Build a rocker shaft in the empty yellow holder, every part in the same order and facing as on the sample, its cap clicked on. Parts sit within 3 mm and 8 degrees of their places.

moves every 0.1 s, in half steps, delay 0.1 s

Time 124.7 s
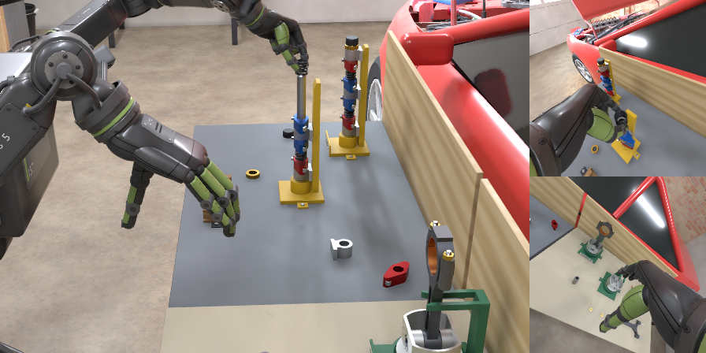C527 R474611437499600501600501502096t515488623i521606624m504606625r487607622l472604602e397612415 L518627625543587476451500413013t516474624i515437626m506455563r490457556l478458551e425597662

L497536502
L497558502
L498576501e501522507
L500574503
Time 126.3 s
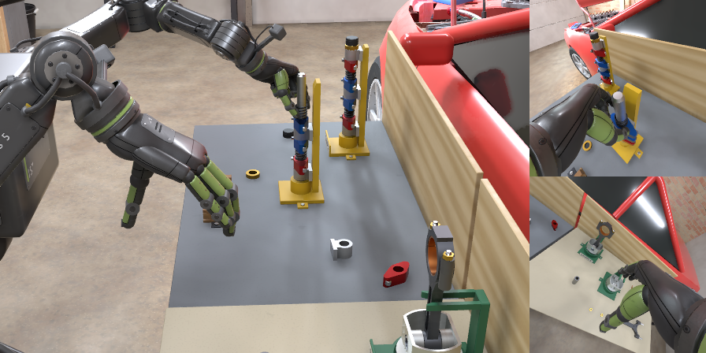C527 R474611437499600501600501502096t515488623i521606624m504606625r487607622l472604602e398612415 L518652625543587476451500413024t515481624i515427626m506458570r490459561l479460556e426606665

L480482511t500499500m500499503r500500502l500500502
L467466516r500500502
L458452518m500499502
L452436520r500500502l500500501
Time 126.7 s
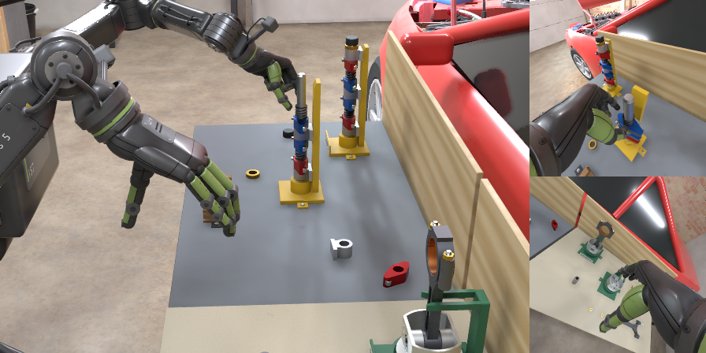C527 R474611437499600501600501502096t515488623i521606624m504606625r487607622l472604602e398612415 L513647628543587476451500413023t515480624i515427626m507457573r490459565l478460558e422606667

L451424519e458482518
L451424516e460478514
L456430515l501501501
L466450512
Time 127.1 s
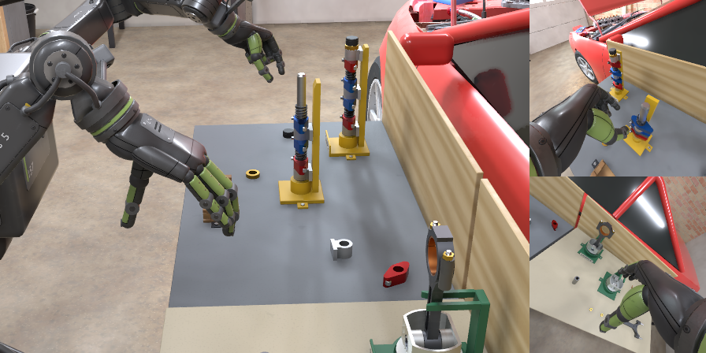C527 R474611437499600501600501502096t515488623i521606624m504606625r487607622l472604602e398612415 L503632631543587476451500413023t515480624i515427626m507456574r490459566l478460559e413602671

L478468507
L491486505
L498494501
hold
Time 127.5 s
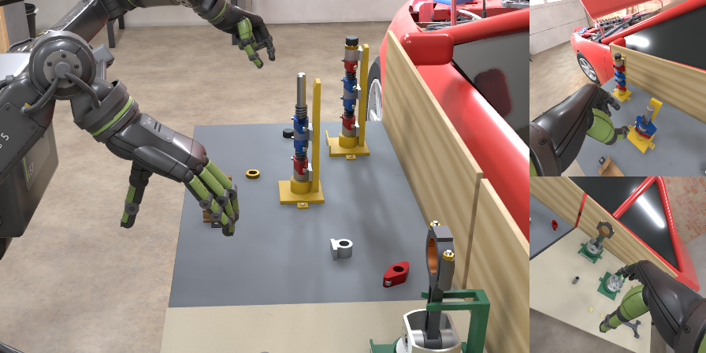C527 R473611437499600501600501502096t515488623i521606624m504606625r487607622l472604602e398612415 L499626632543587476451500413023t515480624i515427626m507456574r490459566l479461560e410601673

hold
B501500500
B509499500
B522497501
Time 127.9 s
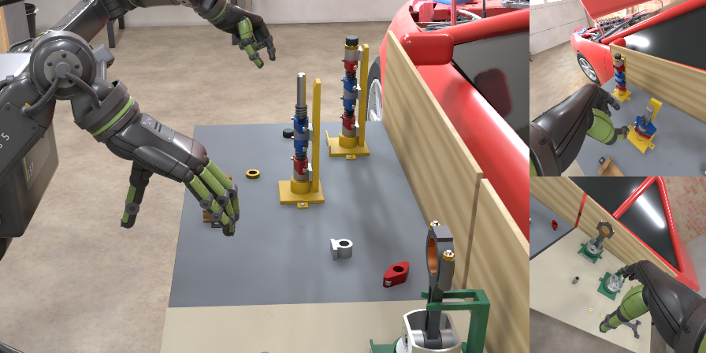C527 R474611437500600501600500502096t515488623i521606624m504606625r487607622l472604602e398612415 L499626632543587476451500413023t515480624i515427626m507456574r490459566l479461560e410601672

B533496502
B534495502
B525496501
hold
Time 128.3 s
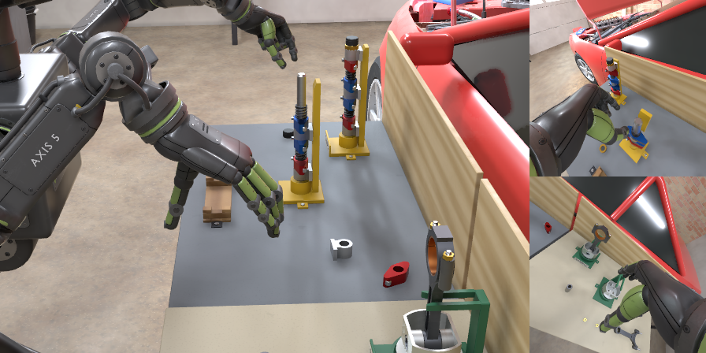C527 R489612436499600501600501502096t515488623i521606624m504606625r487607622l472604602e410612414 L514627631543587476452500413023t515480624i515427626m507456574r490459566l479461560e421601671

hold
hold
hold
hold
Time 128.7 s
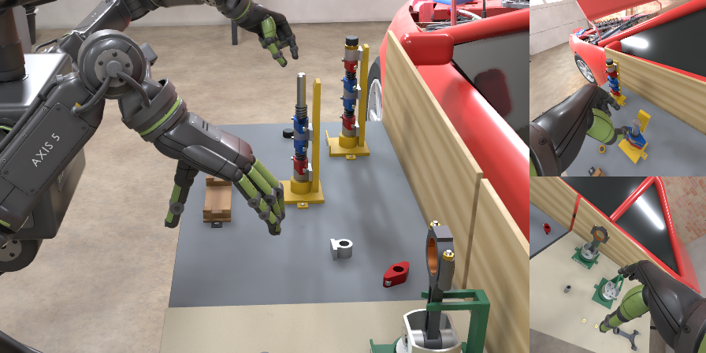C527 R486610436500600501600500502096t515488623i521606624m504606625r487607622l472604602e412613413 L511625631544586476452500412023t515480624i515427626m507456574r490459566l479461560e423601671

hold
hold
hold
L494496502
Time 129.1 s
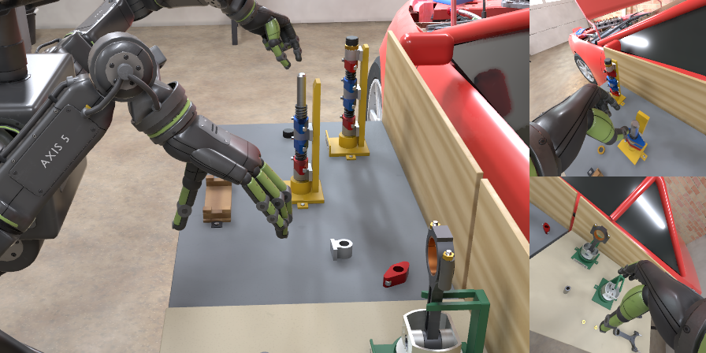C527 R489611436499600501600501502096t515488623i521606624m504606625r487607622l472604602e412612414 L514626631543587476452500413023t515480624i515427626m507456574r490459566l479461560e423601671

hold
L499496498t500507500i500492500
L505486493500502503500t500519500i500481500
L511478481498504507500t500524500i500476500
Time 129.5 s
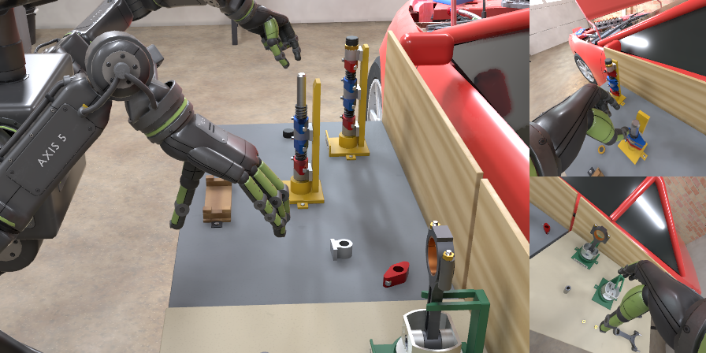C527 R488611436499600501600501502096t515488623i521606624m504606625r487607622l472604602e412612414 L513625631543587476451500413028t515483624i515423626m507456575r490459566l479461560e423601671

L522480454494508512500i500483499
L535490431494510518500
L542504415492512519500
L545518405492510519500e571474438
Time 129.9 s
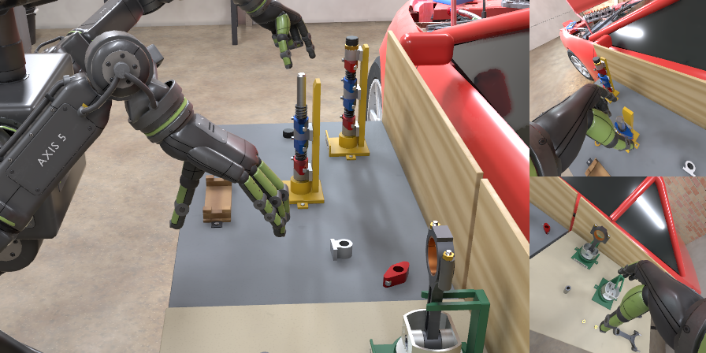C527 R488611436499600501600501502096t515488623i521606624m504606625r487607622l472604602e412612413 L519622620532590470447491416060t515504624i515402625m507456575r490459566l479461560e432596665

L545528405493510516500e568480435
L542532408494508512500e564492436
L538538410495508509500e561502436
L537542412495508507500e557510437
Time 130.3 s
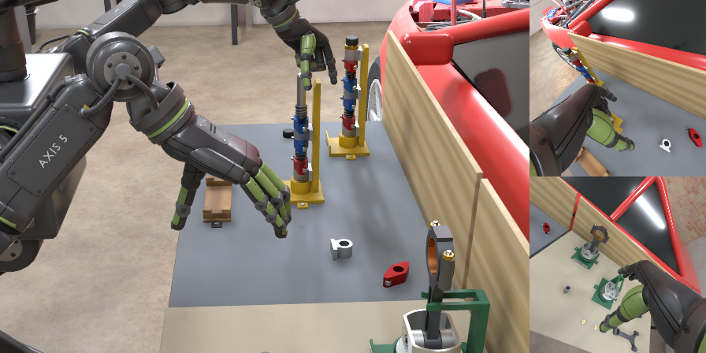C527 R489611436499600501600501502096t515488623i521606624m504606625r487607622l472604602e412612413 L528629599519591464443481420061t515505624i515402625m507456575r490459566l479461560e447592651

L535546413495506504500e553512435
L535548413496506501500e550518434
L534552414497506500500e544520434
L531556417498504497500
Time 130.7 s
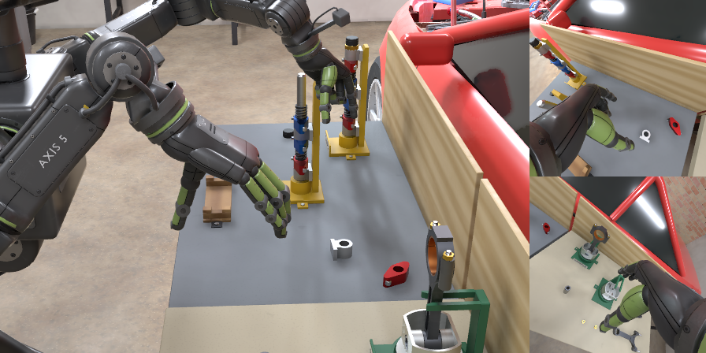C527 R488611436499600501600501502096t515488623i521606624m504606625r487607622l472604602e412612413 L536640579514591461439477424061t515505624i515402625m507456575r490459566l479461560e459595637

L530560419501504494500
L530562422501504492500
L528566423500504490500
L527570425501504489500e525534429
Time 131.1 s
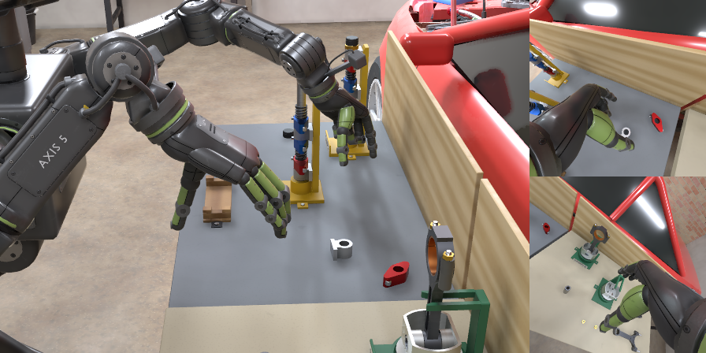C527 R488611436499600501600501502096t515488623i521606624m504606625r487607622l472604602e412612414 L544653561517590460436479426061t515505624i515402625m507456575r490459566l479461560e468601622

L527574428503504485500
L526576433505502483500
L524582440505502481500
L526586449505504481500
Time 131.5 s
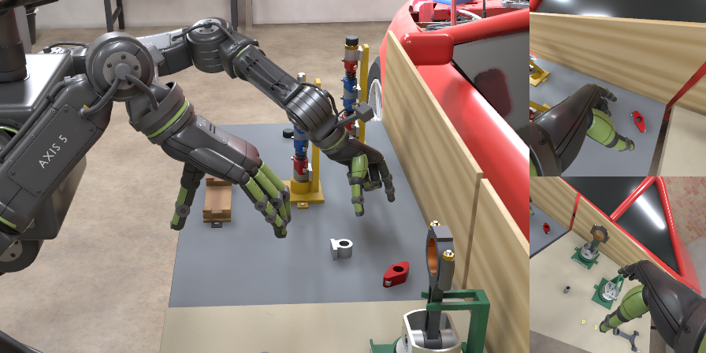C527 R488611436499600501600501502096t515488623i521606624m504606625r487607622l472604602e412612413 L550670545525589462432488427061t515505624i515402625m507456575r490459566l479461560e473610607

L524586463505504481500
Re500500500 L521578478505504483500e500572459
L515558493501502489500e500568477
L511536504501502494500e497546493
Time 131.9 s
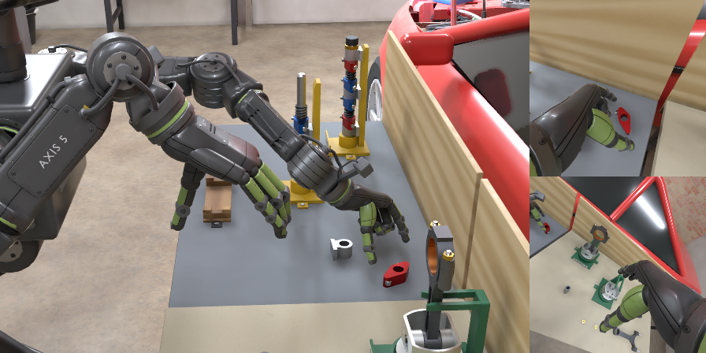C527 R488611436499600501600501502096t515488623i521606624m504606625r487607622l472604602e412612414 L556688537534587465429499429061t515505624i515402625m507456575r490459566l479461560e474624595

L506514508e499522496
hold
hold
L497496502
hold
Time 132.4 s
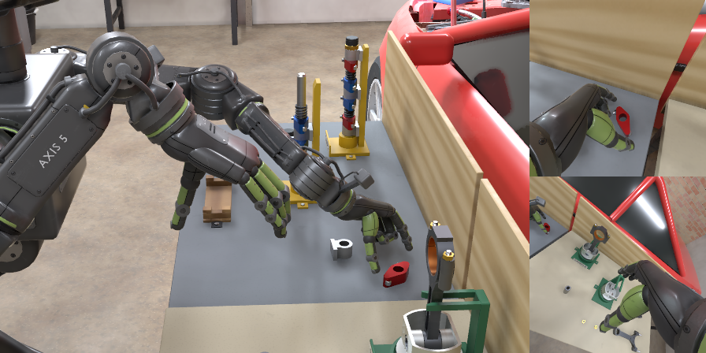C527 R488611436499600501600501502096t515488623i521606624m504606625r487607622l472604602e412612414 L557691538535587464428500430061t515505624i515402625m507456575r490459566l479461560e473630595

hold
L502506503
L507518502t500495500i500506500e496524488
L507530502e493538488
L507534502t500495500i500506500e490542488
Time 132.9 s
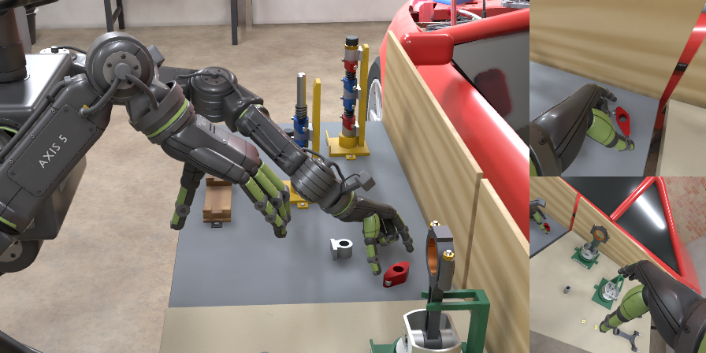C527 R488611436499600501600501502096t515488623i521606624m504606625r487607622l472604602e413612414 L558693538535587464429500430059t515504624i515403625m507456575r490459566l479461560e473632594

L504530502t500495500i500506500e492536486
L500522503t500495500i500506500e494524489
L497510502t500495500i500506500e496512495
Lt500499500i500501500
